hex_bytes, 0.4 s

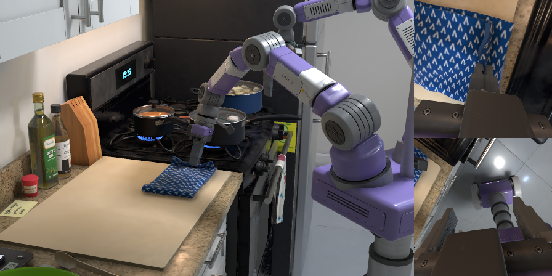R 235 459 1790, 0 100 0, 85 0 52, 94. L -38 695 1774, -25 95 -20, 27 26 93, 4. Camera 731, 0 33 95, 100 0 0

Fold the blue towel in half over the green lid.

8008008008008008000008007FF8007F47FE7FDC97
